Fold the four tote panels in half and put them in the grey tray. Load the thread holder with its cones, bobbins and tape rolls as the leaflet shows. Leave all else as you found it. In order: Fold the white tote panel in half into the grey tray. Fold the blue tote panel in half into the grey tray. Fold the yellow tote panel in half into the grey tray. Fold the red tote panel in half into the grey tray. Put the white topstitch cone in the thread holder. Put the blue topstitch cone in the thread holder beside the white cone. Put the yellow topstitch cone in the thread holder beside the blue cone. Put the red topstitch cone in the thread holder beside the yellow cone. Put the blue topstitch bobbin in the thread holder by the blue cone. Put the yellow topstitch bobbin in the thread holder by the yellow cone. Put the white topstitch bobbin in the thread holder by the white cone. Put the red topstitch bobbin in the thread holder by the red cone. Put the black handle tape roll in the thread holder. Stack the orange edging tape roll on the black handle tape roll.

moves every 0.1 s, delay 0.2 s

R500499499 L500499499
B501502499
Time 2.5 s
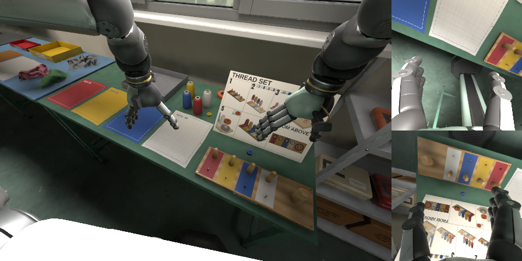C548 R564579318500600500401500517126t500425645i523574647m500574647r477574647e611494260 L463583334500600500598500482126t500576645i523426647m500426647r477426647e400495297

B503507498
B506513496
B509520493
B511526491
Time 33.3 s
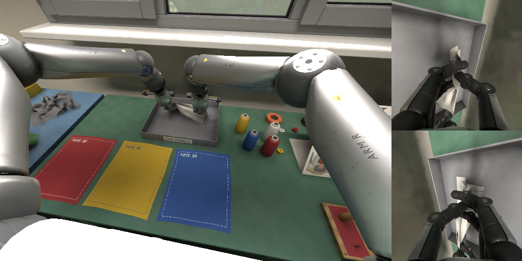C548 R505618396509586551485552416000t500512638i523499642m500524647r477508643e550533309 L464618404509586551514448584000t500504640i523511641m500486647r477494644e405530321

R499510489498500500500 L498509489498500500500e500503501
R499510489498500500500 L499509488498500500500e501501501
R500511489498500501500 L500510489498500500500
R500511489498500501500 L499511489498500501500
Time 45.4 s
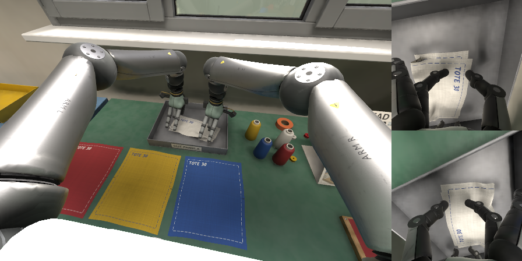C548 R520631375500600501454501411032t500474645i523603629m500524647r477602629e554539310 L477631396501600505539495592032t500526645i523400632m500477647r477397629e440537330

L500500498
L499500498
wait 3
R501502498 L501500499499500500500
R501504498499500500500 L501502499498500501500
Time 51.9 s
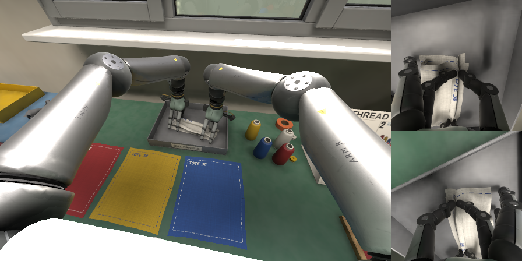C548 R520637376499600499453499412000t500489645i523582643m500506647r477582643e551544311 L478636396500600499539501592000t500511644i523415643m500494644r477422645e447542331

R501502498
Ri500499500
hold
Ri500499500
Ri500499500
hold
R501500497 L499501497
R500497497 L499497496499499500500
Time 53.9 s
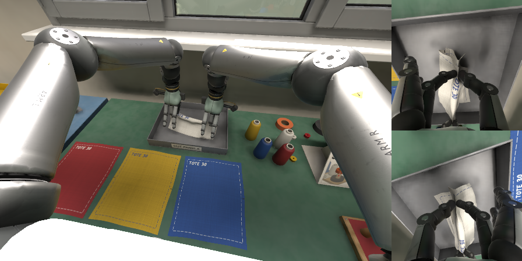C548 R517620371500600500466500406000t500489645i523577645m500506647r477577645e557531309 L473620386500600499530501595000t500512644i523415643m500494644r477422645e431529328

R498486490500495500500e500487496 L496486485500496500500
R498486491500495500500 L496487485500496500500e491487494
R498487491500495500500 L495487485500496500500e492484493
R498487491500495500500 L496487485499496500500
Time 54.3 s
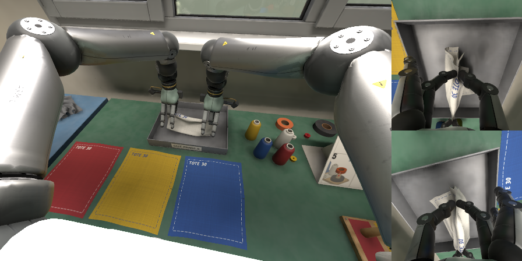C548 R516614367500600500473500404000t500489645i523577645m500506647r477577645e558524307 L471614380500600499524500597000t500512644i523415643m500494644r477422645e425523325

R498488492500495500500 L496488485499496500500
R497489493500496500500 L496488486500497500500
R498492493500497500500 L496491488500497500500e495491495
R498493495500497500500 L498493491e500489495
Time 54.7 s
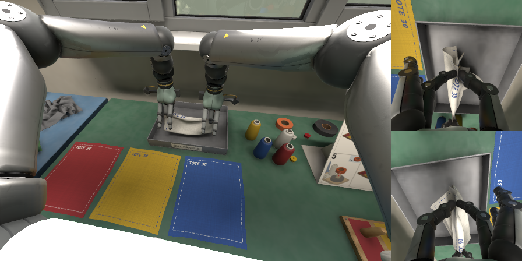C548 R515609365500600500480500402000t500489645i523577645m500506647r477577645e559520305 L469609374500600499519501598000t500512644i523415643m500494644r477422645e419519322

R500495496 L500495494500499501500
hold
hold
hold
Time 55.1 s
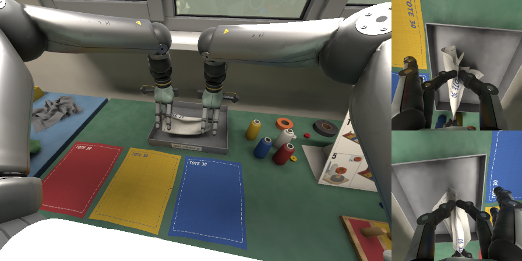C548 R514607363501600500483500402000t500489645i523577645m500506647r477577645e559518305 L468607372500600499517501599000t500512644i523415643m500494644r477422645e419516321

hold
hold
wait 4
R502499499 L502499498 B500502500
R504499498 L504499498 B500503500
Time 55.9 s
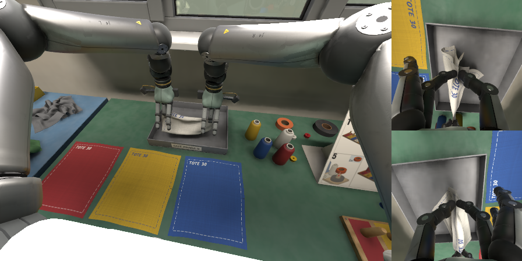C548 R514607363501600500482500402000t500489645i523577645m500506647r477577645e559518305 L468607371500600499517501599000t500512644i523415643m500494644r477422645e419516320

R506499497 L506499498 B500505500
R508499497 L508499497 B500507500
R509500497 L509499497 B501509500
R510500497 L510500497 B501511500
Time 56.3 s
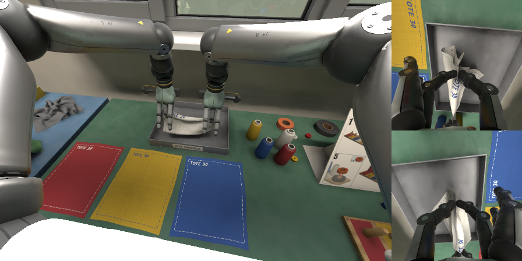C548 R516607363500600500482500402000t500489645i523577645m500506647r477577645e561518304 L471607371499600499517501599000t500512644i523415643m500494644r477422645e420516321

R512499497 L512500497 B500512500
R513499496 L513499496 B500513500
R515499495 L515498495 B500514501
R516499495 L516499495 B500515501
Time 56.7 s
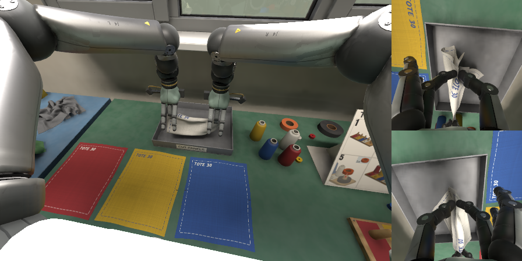C548 R521607362500600500482500402000t500489645i523577645m500506647r477577645e566517304 L476607370499600499517501599000t500512644i523415643m500494644r477422645e423516322

R516499496 L515499496 B500516500
R516499495 L516499496 B501516500
R516499495 L515499496 B501516500
R515500496 L515499496 B501515500
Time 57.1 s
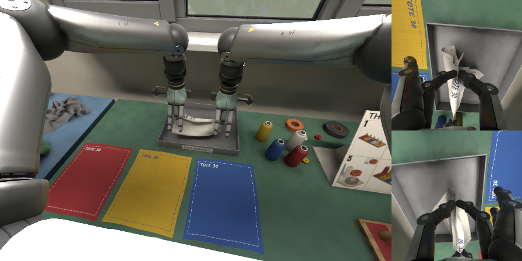C548 R528607361500600500482500402000t500489645i523577645m500506647r477577645e573517302 L483607369499600499517501599000t500512644i523415643m500494644r477422645e428516323

R515499496 L516499496 B500515500
R514499496 L515499496 B500514500
R513499496 L513499496501500499500 B500513500
R513499496 L512499496 B500512500
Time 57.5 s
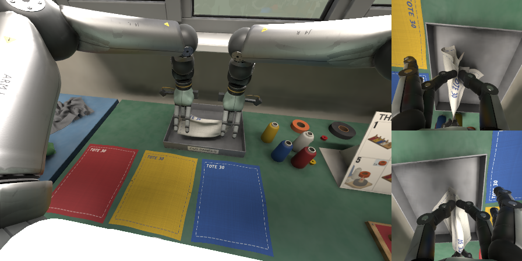C548 R535607359501600500483500402000t500489645i523577645m500506647r477577645e578516301 L489607367499600499517501599000t500512644i523415643m500494644r477422645e433517324

R510499497 L510500497500500500500 B500511500
R509499497 L509499497 B501509500
R507500497 L507499498 B501507501
R506500498 L506499498 B500505501
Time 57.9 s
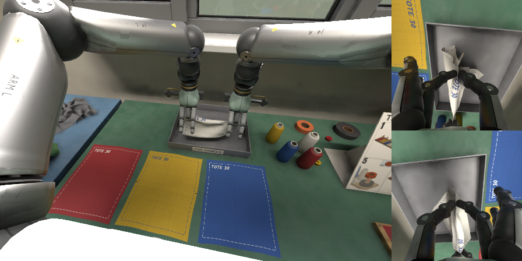C548 R539607358501600500482500402000t500489645i523577645m500506647r477577645e582516300 L494607366500600499517501599000t500512644i523415643m500494644r477422645e436517324

R504499498 L504499498 B500504500
hold
hold
R500500499
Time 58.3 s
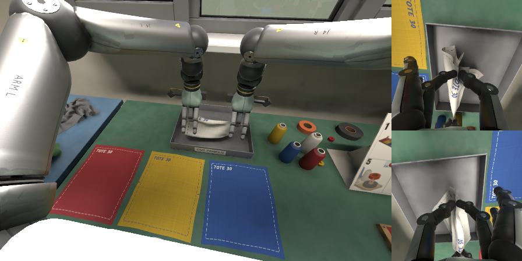C548 R541607358501600500482500402000t500489645i523577645m500506647r477577645e583516299 L495607366500600499517501599000t500512644i523415643m500494644r477422645e437517324

hold
hold
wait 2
R499501500500498500500 L500500498500498500500
R499502502500496500500 L499501496500496500500e501498499
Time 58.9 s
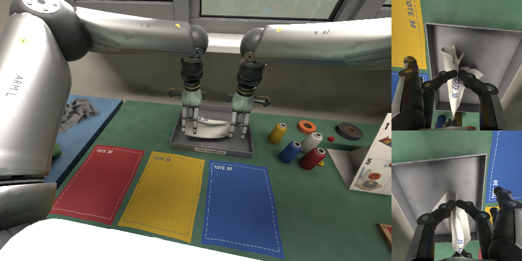C548 R541607358501600500482500402000t500489645i523577645m500506647r477577645e583516299 L495607366500600499517501599000t500512644i523415643m500494644r477422645e437517324

R497504504500494500500 L498503494500495500500e500497499
R496506505500493500500 L497503494501493500500e498498499
R496507507500492500500 L497504493501491500500
R495508508500490500500 L497505493500491500500
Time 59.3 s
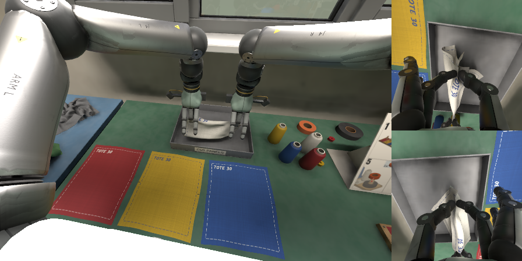C548 R540609360500600500490500401000t500489645i523577645m500506647r477577645e581517300 L495608365500600499510501599000t500512644i523415643m500494644r477422645e435516324

R494508508501489500500 L497505493500490500500
R494509508501490500500 L496505494500490500500
R494509508500490500500 L497504496500490500500
R493508509500490500500 L497504498500491500500
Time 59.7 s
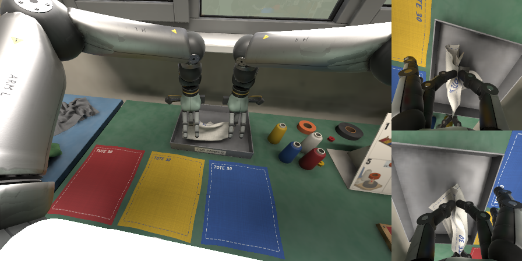C548 R538613364501600500504500400000t500489645i523577645m500506647r477577645e576519303 L493611362500600500495500600000t500512644i523415643m500494644r477422645e433518324

R493508509500491500500 L497504498500492500500
R492509509500493501500 L496504499500493500500
R492509509500493501500 L496504499500493500500
R492509509501493500500 L496504500500493500500
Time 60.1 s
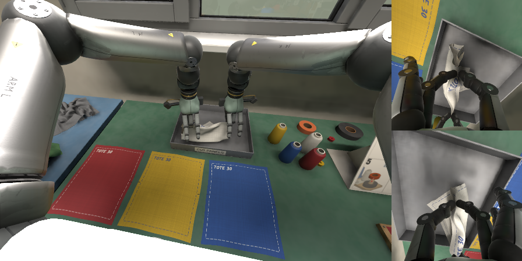C548 R535617368500600500518500402000t500489645i523577645m500506647r477577645e570522305 L492613362500600500482500598000t500512644i523415643m500494644r477422645e431520325

R491509509501493500500 L496504500500493500500
R491509509500493500500 L496503500501493500500
R491509509500493500500 L496503500501493500500
R491509509501493500500 L495504500500493500500
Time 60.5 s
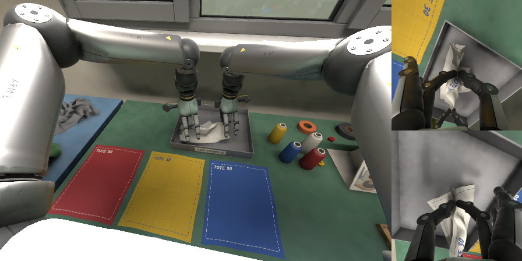C548 R531622373500600500529500404000t500489645i523577645m500506647r477577645e562526307 L490615362500600500472500596000t500512644i523415643m500494644r477422645e429521325

R490509510501493500500e479520505 L495504501500492500500
R490509510501493500500e477523505 L495503501500493500500
R490509508500493500500e476524504 L495502501500494500500
R492508507500494500500 L495502501500494500500
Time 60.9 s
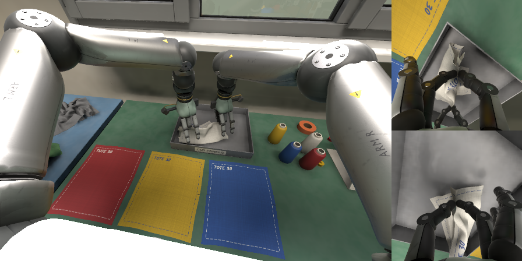C548 R526626378500600500539500408000t500489645i523577645m500506647r477577645e554533309 L488617363500600500461500592000t500512644i523415643m500494644r477422645e428523326

R494506505501496500500 L497502501500495500500
R496504504501497500500 L498501500500497500500
R499502501
hold
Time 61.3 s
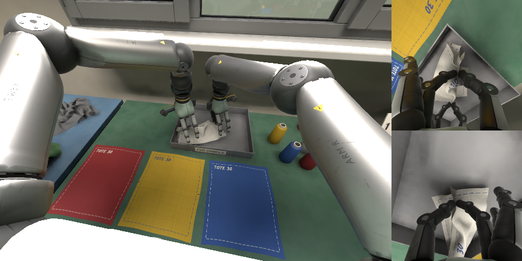C548 R523629381500600500546500411000t500489645i523577645m500506647r477577645e547539310 L486618364500600500454500589000t500512644i523415643m500494644r477422645e426524326

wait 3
L501499499
R501499497
L501499499
R501499497
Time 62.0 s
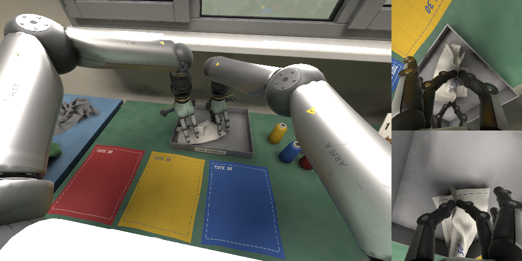C548 R522630382500600500547500412000t500489645i523577645m500506647r477577645e546539310 L486618364500600500453500589000t500512644i523415643m500494644r477422645e426524326

hold
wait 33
R502499496 L502499497 B501501500
R503499494 L503499495 B503503500
R505499492 L505499493 B505505500
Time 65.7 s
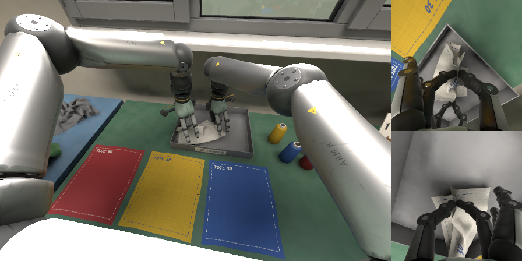C548 R522630382500600500547500412000t500489645i523577645m500506647r477577645e547539310 L486618364500600500453500588000t500512644i523415643m500494644r477422645e426524326

R506500490 L505500491500499500500 B507507499
R507500489 L506500490 B508509499
R507499489 L507499490 B509509499
R506499489500499500500 L506499490 B508509500
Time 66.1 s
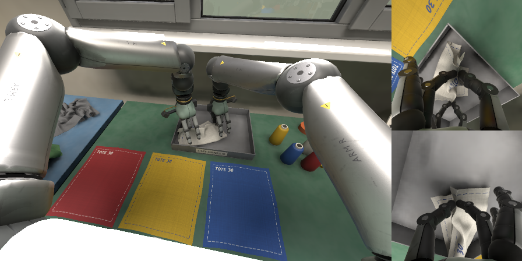C548 R524630379500600500547500412000t500489645i523577645m500506647r477577645e553536311 L488618361500600500453500588000t500512644i523415643m500494644r477422645e426525327

R506499490 L505498490 B507507500
R504499493 L504498492 B505505499
R503498495
R502499497
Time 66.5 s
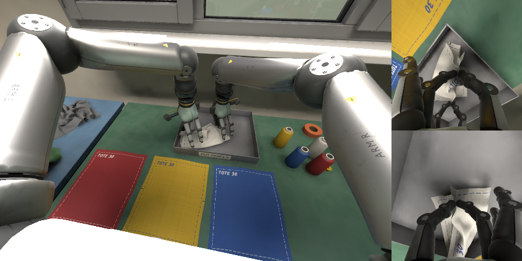C548 R527630375500600500548500412000t500489645i523577645m500506647r477577645e560534309 L491618357500600500453500588000t500512644i523415643m500494644r477422645e427524326

hold
hold
hold
hold
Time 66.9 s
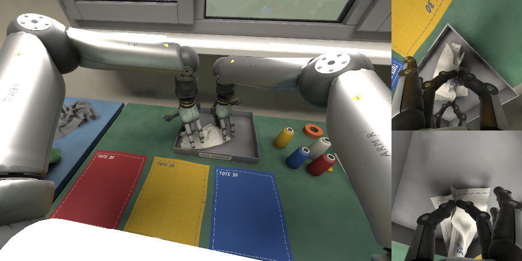C548 R527630374500600500548500412000t500489645i523577645m500506647r477577645e560534310 L491618357500600500453500588000t500512644i523415643m500494644r477422645e427524326

R498499501 L499499501
R495499503 L498499502e503496499
R491500505 L496499504e504493498
R490500507 L496500506e504495499
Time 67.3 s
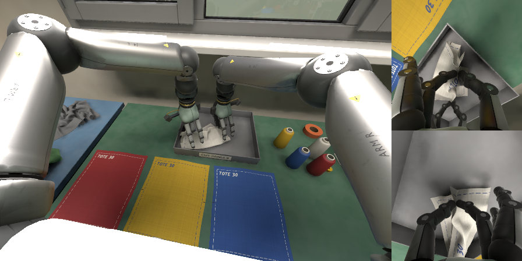C548 R526630375500600500548500412000t500489645i523577645m500506647r477577645e558534310 L490618358500600500453500588000t500512644i523415643m500494644r477422645e427523326

R490501508 L495501506
R492502507 L496502505
R494503504 L497502503
R497504501 L499502502
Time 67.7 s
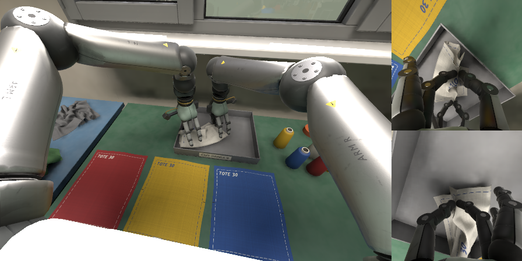C548 R522631379500600500548500412000t500489645i523577645m500506647r477577645e549538310 L488619360500600500453500588000t500512644i523415642m500494644r477422645e428522325

R499506499 L500503500
R501507498 L500503499
R501507497 L500503499
R501506496 L501502499
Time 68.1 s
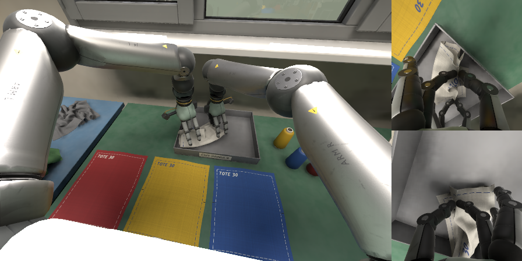C548 R521633380500600500548500412000t500489645i523577645m500506647r477577645e547541310 L488620362500600500453500588000t500512644i523415642m500494644r477422645e428523326

L501501498
hold
hold
hold
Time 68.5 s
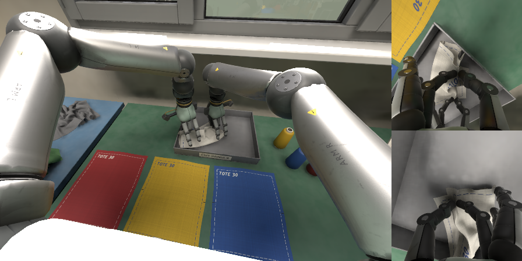C548 R521635380500600500548500412000t500489645i523577645m500506647r477577645e548541310 L488621361500600500453500588000t500512644i523415642m500494644r477422645e428524326

hold
R502500498
R502501498
R501501498
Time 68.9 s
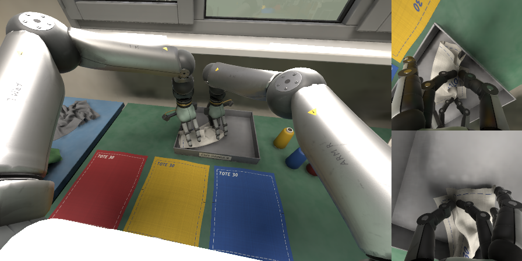C548 R521635380500600500548500412000t500489645i523577645m500506647r477577645e548541310 L488621361500600500453500588000t500512644i523415642m500494644r477422645e428524326

R500501498
R500502498
R501502498
R501501498
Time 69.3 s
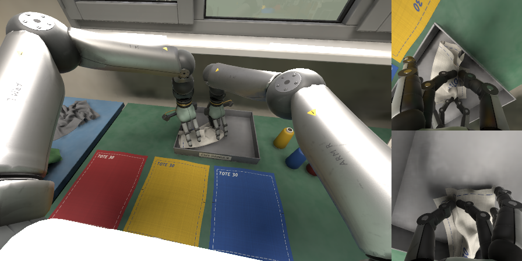C548 R521636380500600500548500412000t500489645i523577645m500506647r477577645e548542310 L488621361500600500453500588000t500512644i523415642m500494644r477422645e428524326

R501501498
R501501498
hold
R501501498
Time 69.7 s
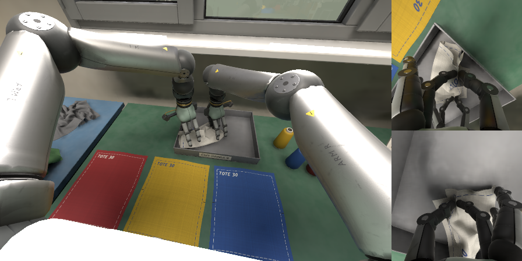C548 R521637380500600500548500412000t500490645i523577645m500506647r477577645e547543311 L488621362500600500453500588000t500512644i523415642m500494644r477422645e428524326

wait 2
Rt500522488i500501500m500466478r500501500
Rt500511494i500509496m500480488r500509496
Rt500494499i500517491m500504497r500519490
Rt500484500i500519488m500518499r500518489
R501501498t500482501i500517488m500521500r500516488
Rt500482501i500509493r500509492
Rt500485501i500506495r500509492
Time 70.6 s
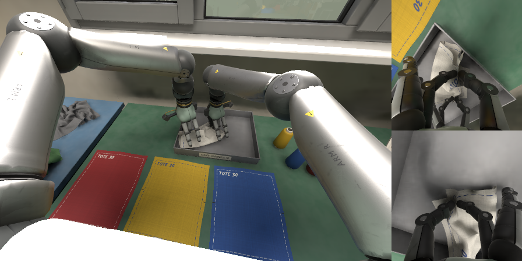C548 R521637380500600500548500412012t500484644i523594636m500513645r477595636e547543310 L488621362500600500453500588000t500512644i523415642m500494644r477422645e428524326

Rt500489501m500506501
Rt500492500
Rt500498500m500500501r500503497
R501501497t500509498i500499501m500491498r500501499
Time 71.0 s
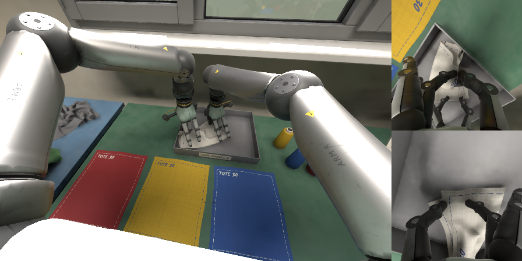C548 R521637380500600500548500412038t500469645i523602630m500525646r477600631e547543310 L488621362500600500453500588000t500512644i523415642m500494644r477422645e428524326

Rt500517496i500496503m500481494r500498502
Rt500523494i500493506m500473489r500496504
R501501498t500517496i500493505m500481493r500494505
Rt500508499i500494505m500494499r500493505
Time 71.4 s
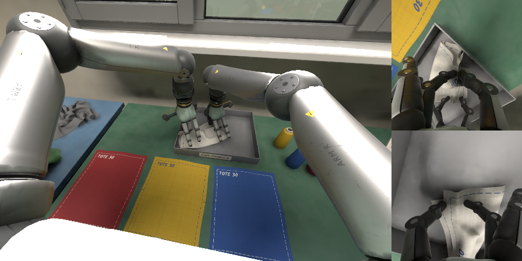C548 R521637380500600500548500412019t500476643i523600632m500514643r477598633e547543311 L488621362500600500453500588000t500512644i523415642m500494644r477422645e428524326

R501500498t500502501i500494505m500504504r500493505 Li500497498
R501501498t500500502i500493504m500505505
R501502498t500498502i500495503m500506504r500496503
R501502498i500498501m500505503r500499501
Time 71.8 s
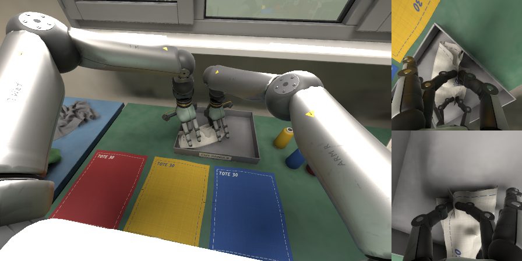C548 R521638380500600500548500412001t500486642i523593637m500505641r477591639e548543311 L488621361500600500453500588000t500512644i523415642m500494644r477422645e428524326

Rt500497502i500498501r500502498
Ri500501499m500505502r500506495
Ri500504497r500507494
Rt500496502i500507496r500509493
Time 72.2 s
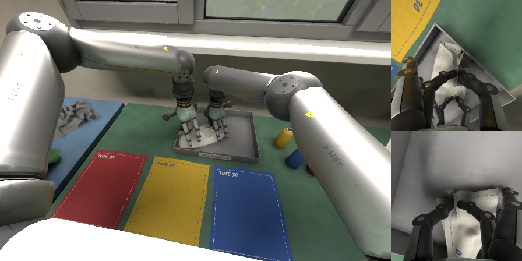C548 R521638380500600501548501412004t500486642i523588640m500508643r477589640e548543311 L488621362500600500453500588000t500512644i523415642m500494644r477422645e428524326

Ri500507495m500505502r500509493
Ri500505496r500509493
Ri500503497m500506502r500504497
R501502497t500492502i500507494m500509503r500504497
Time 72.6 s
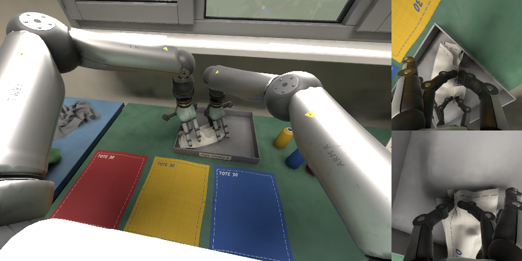C548 R521638380500600501548501412005t500486642i523595635m500509644r477594637e548543311 L488621362500600500453500588000t500512644i523415642m500494644r477422645e428524326

R501501497t500487502m500515503r500504497
R501501498t500485502i500507494m500518503r500506494
R501500498t500486502i500503497m500517503r500504496
Rt500487501i500503498m500517502r500504496
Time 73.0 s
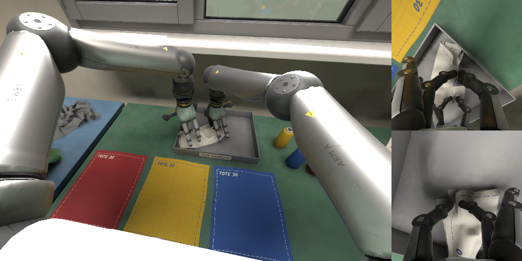C548 R521637380500600501548501412016t500481643i523597634m500514644r477598633e547543311 L488621362500600500453500588000t500512644i523415642m500494644r477422645e428524326

R501500498t500488502m500515502r500502498
R501500497t500490501m500513501
R501499497t500497501i500504497m500510502
Rt500501500i500505495m500502501r500505495
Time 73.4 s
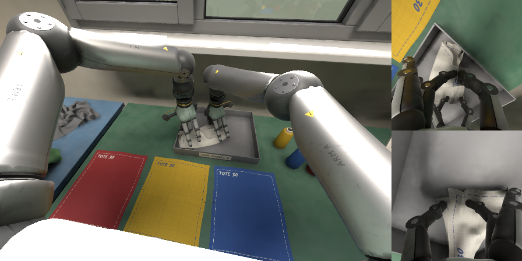C548 R521637380500600500548500412041t500469645i523597634m500528646r477597634e548543310 L488621362500600500453500588000t500512644i523414642m500494644r477422645e428524326

Rt500508498i500503497m500489498r500504496
Rt500516496i500499501m500476494r500501499
Rt500501500i500500501m500500501r500502498
Rt500500501i500502499m500502502r500506495
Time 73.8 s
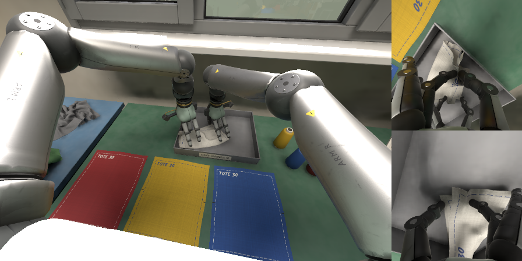C548 R521637380500600500548500412039t500470644i523601631m500527646r477597634e548543310 L488621361500600500453500588000t500512644i523414642m500494644r477422645e428524326

Rt500504500i500500499m500497500r500505496
Rt500509498i500496503m500487496r500501499
Rt500507499i500494505m500491498r500495504
Ri500494505r500493505
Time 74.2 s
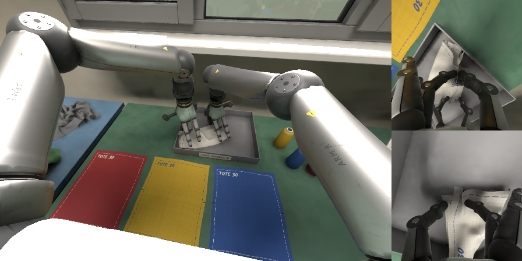C548 R521637380500600500548500412027t500475644i523600631m500520645r477600632e548543310 L488621361500600500453500588000t500512644i523414642m500494644r477422645e428524326

Ri500494505m500501502r500494504
Rt500500501i500494504m500502502r500497502
Ri500497502m500503502r500498501
Ri500501499r500500499
